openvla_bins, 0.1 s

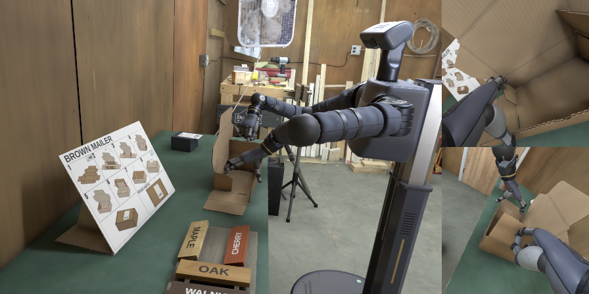R 131 -18 1535, -9 97 21, -41 15 -90, 0, tips 33 78 94, 28 111 121, 5 40 64, -10 38 59, -22 37 55. L 98 116 1308, -14 94 32, 99 15 -1, 96, tips -10 7 118, 21 -129 107, 1 -126 109, -13 -131 105, -30 -124 84. Base. Camera 579, 6 -95 -31

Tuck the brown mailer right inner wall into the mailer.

127 131 126 130 125 127 0 128 128 128 128 128 128 128 128 128 128 128 128 128 128 128 128 128 128 128 128 129 255 128 128 128 128 128 128 128 128 128 128 128 128 128 128 128 128 128 128
